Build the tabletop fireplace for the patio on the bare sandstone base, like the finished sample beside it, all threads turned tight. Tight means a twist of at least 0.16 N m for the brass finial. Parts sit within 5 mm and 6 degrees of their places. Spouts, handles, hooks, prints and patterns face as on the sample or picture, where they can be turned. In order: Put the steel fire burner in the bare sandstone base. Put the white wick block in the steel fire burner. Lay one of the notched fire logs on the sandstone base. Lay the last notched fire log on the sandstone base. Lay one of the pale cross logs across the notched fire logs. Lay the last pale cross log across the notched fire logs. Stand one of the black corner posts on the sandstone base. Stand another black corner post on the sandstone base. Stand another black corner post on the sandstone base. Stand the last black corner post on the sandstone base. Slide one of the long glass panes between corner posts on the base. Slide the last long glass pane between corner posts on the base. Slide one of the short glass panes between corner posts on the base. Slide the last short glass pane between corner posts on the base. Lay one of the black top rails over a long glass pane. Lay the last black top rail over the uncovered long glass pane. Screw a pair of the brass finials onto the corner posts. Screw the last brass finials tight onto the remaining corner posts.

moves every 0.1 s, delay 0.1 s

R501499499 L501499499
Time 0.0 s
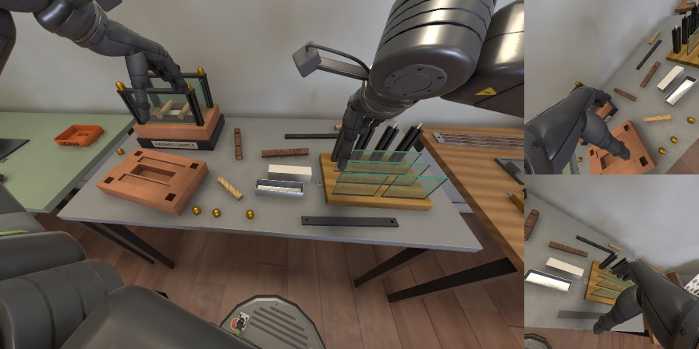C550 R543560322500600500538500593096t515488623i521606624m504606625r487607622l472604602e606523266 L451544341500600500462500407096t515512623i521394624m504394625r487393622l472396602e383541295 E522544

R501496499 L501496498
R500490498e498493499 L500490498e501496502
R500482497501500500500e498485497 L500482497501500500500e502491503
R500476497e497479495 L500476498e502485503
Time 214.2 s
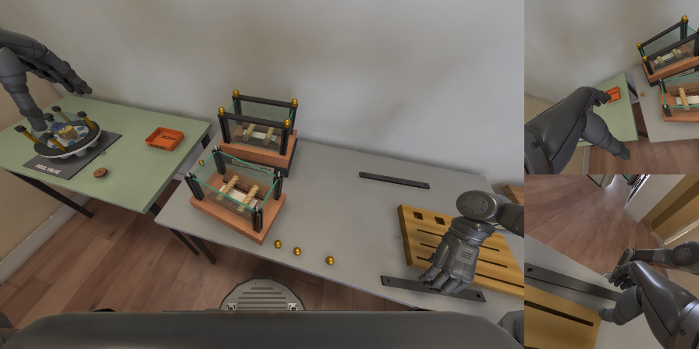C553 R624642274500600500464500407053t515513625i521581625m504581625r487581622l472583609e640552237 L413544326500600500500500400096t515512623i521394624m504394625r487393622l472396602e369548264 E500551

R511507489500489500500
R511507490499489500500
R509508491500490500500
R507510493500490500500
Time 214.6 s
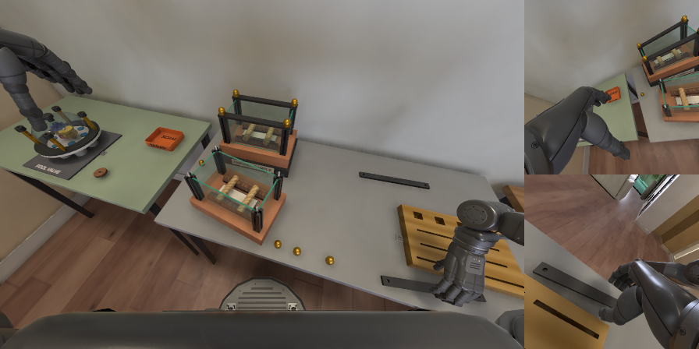C553 R629646269500600500479500402053t515513625i521581625m504581625r487581622l472583609e640551236 L413544326500600500500500400096t515512623i521394624m504394625r487393622l472396602e369548264 E500551

R505512493500490500500
R504512495500490500500
R502508497500494500500
R501504499
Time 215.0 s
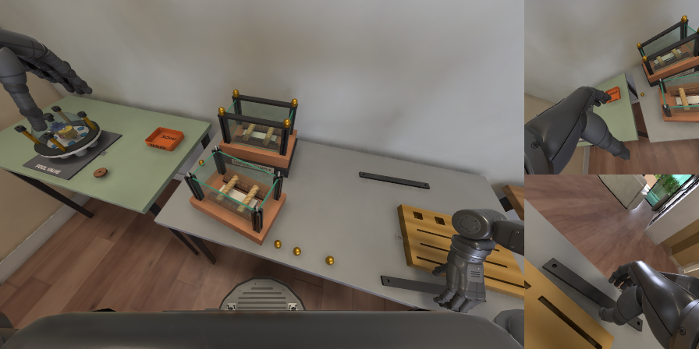C553 R631650267500600500491500400053t515513625i521581625m504581625r487581622l472583609e640552237 L413544326500600500500500400096t515512623i521394624m504394625r487393622l472396602e369548264 E500551

hold
hold
R499507501t500503500i500499500m500499500r500499500l500499500
R499515501t500506500i500495500m500495500r500495500l500495500
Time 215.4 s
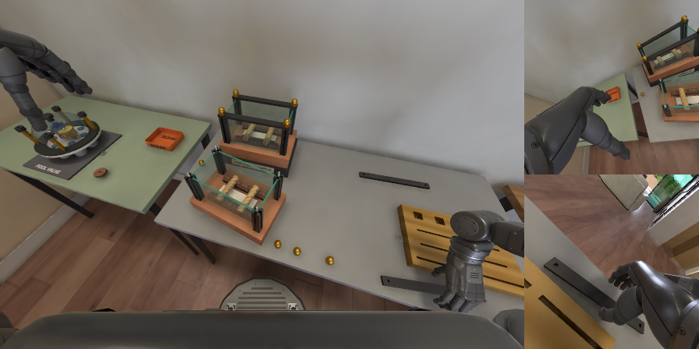C553 R631651267500600500492500400053t515513625i521581625m504581625r487581622l472583609e640552237 L413544326500600500500500400096t515512623i521394624m504394625r487393622l472396602e369548264 E500551

R499517501t500506500
R499514501500499500500t500505500i500495500m500495500r500495500l500495500
R499508501t500504500i500495500m500495500r500495500l500495500
R500503500t500504500i500495500m500495500r500495500l500495500
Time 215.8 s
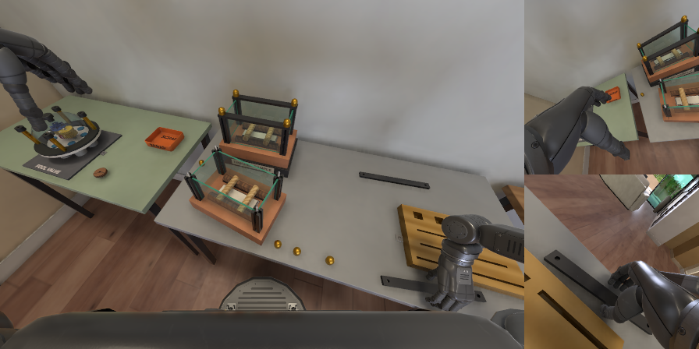C553 R630658267499600500492500400040t515519625i521575625m504575625r487575622l472577609e640555241 L413544326500600500500500400096t515512623i521394624m504394625r487393622l472396602e369548264 E500551

Rt500504500i500495500m500495500r500495500l500495500
R500499500t500504500i500495500m500495500r500495500l500495500
Rt500505500i500495500m500495500r500495500l500495500
Rt500505500i500495500m500495500r500495500l500495500
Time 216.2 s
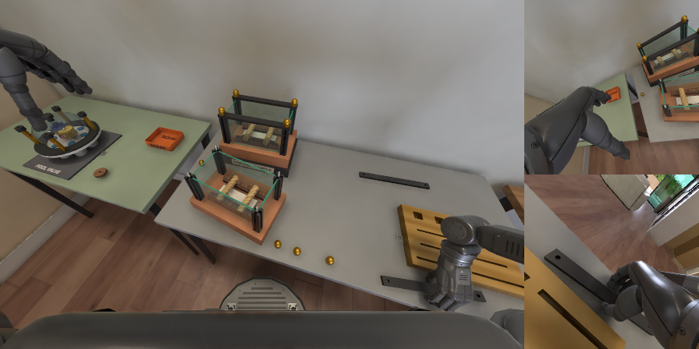C553 R631658267500600500492500400029t515524625i521568625m504568625r487569622l472570609e640555241 L413544326500600500500500400096t515512623i521394624m504394625r487393622l472396602e369548264 E500551

Rt500505500i500495500m500495500r500495500l500495500
Rt500501500i500495500m500495500r500495500l500495500
Ri500500499m500495500r500495500l500494500
Rt500505499i500498500m500500499r500495500
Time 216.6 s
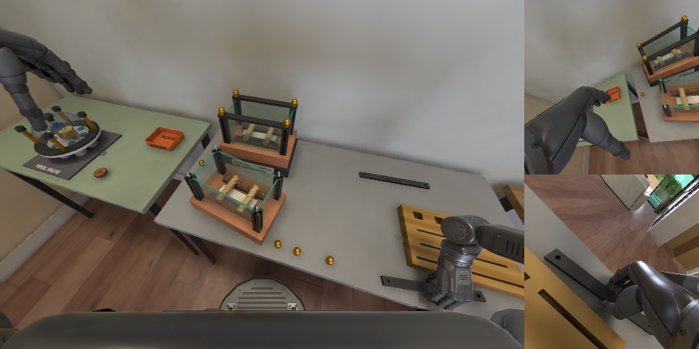C553 R631658267500600500492500400024t515525625i521565626m504563626r487563622l472564609e640555241 L413544326500600500500500400096t515512623i521394624m504394625r487393622l472396602e369548264 E500551

Rt501512497i500496499m500500499
Rt501517496i500493499m500499499
Rt501517495i499492497m500497499r501497499
Rt501516496i499491497m500496499r501496499
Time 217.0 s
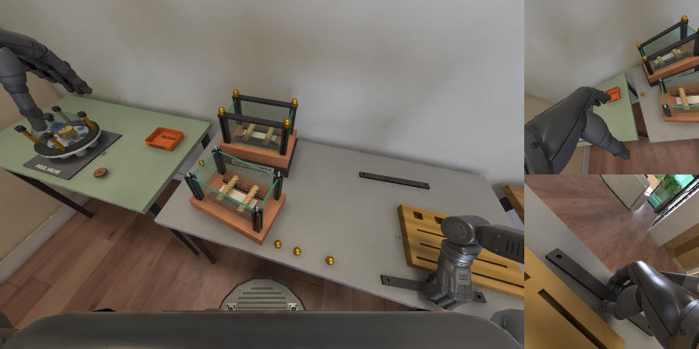C553 R631658267500600500492500400022t516528625i521565626m504564625r487561622l472561609e640555241 L413544326500600500500500400096t515512623i521394624m504394625r487393622l472396602e369548264 E500551

hold
R498491499t500515496
R495477497
R483467494500501500500
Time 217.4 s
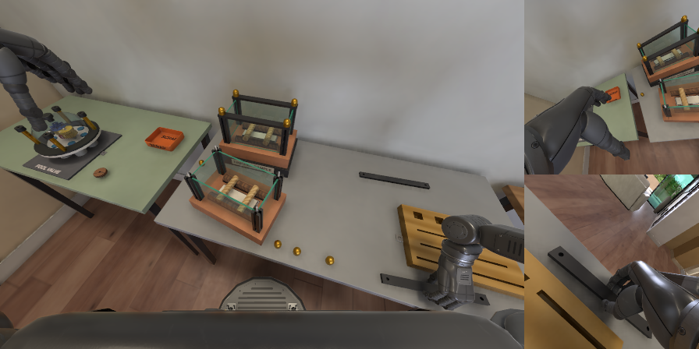C553 R630656267499600500492500400022t516528625i521565625m504564625r488560622l472561609e640555240 L413544326500600500500500400096t515512623i521394624m504394625r487393622l472396602e369548264 E500551

R466463490500502500500
R451464491500502500500
R441468496500503500500
R437473502499503501500
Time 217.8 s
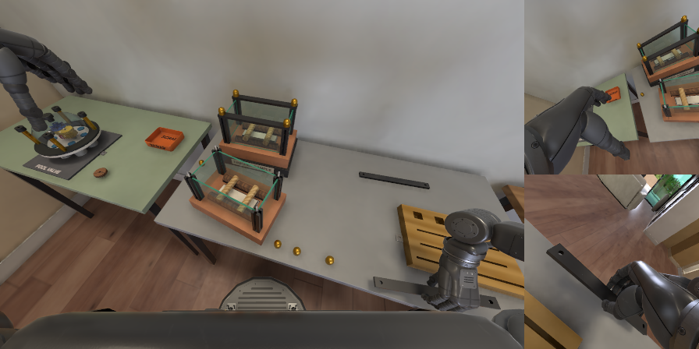C553 R612640263500600501489501401021t515528624i521565625m504564625r488558622l472561609e640549234 L413544326500600500500500400096t515512623i521394624m504394625r487393622l472396602e369548264 E500551

R436476506499503501500
R435479509500503501500
R434481511500504501500
R434482513500504501500e490522553
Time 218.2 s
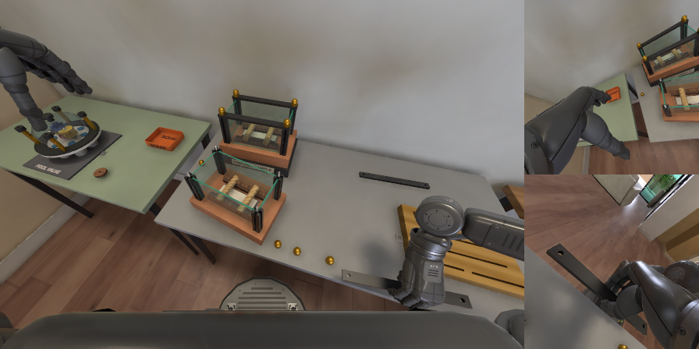C553 R585631266499600500485500401021t515528624i521565625m504564625r488558622l472561609e639556246 L413544326500600500500500400096t515512623i521394624m504394625r487393622l472396602e369548264 E500551

R434483514499504501500e485522560
R434484515500504501500e477522564
R433485515500504502500e470521565
R433485516500504502500e463518565
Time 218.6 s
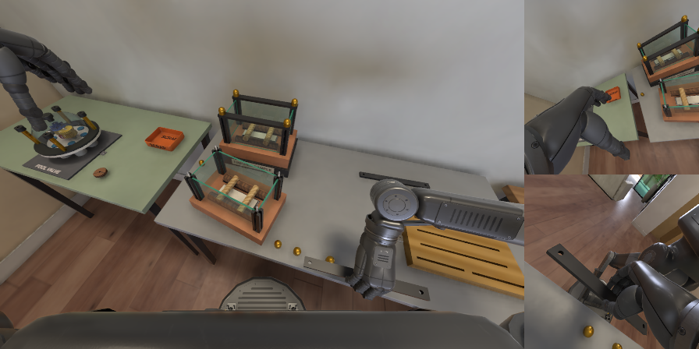C553 R558625272499600500480500402021t515528624i521565625m504564625r488558622l472561609e631565272 L413544326500600500500500400096t515512623i521394624m504394625r487393622l472396602e369548264 E500551

R434485517500504502500e456514562
R435484518500504501500e451511558
R435483520500504501500e446507553
R436483521500504502500e445503546
